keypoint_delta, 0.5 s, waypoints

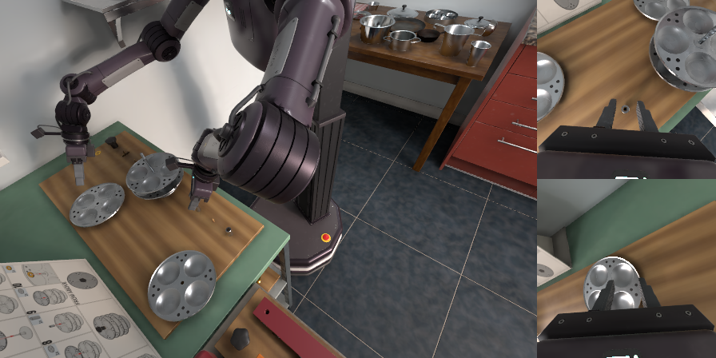R -661 573 517, -23 83 -51, -56 31 77, 42. L -278 596 426, -52 85 -7, -14 0 99, 36. Base. Camera 1460, -7 77 63, 100 9 0

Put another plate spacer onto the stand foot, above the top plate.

R500500500 L501533499500499495498499504 B500500500
